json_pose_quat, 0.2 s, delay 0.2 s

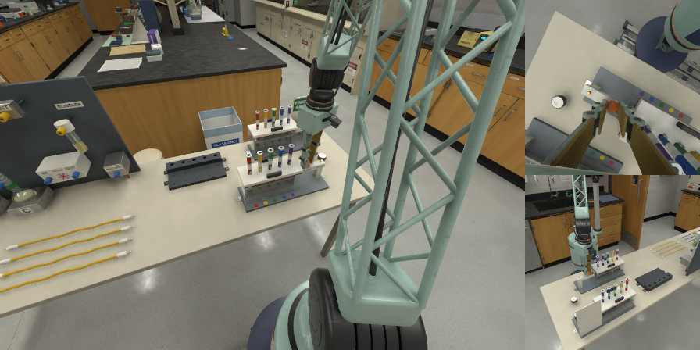R 504 -307 136, 0 0 -100, -19 98 0, 26. Base. Camera 51 170 682, 61 -35 -71, -50 -87 0
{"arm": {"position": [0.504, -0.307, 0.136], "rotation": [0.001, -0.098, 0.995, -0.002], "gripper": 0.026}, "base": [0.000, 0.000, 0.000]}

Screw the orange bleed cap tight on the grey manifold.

{"arm": {"position": [0.503, -0.307, 0.135], "rotation": [0.001, 0.231, 0.973, -0.002], "gripper": 0.000}}
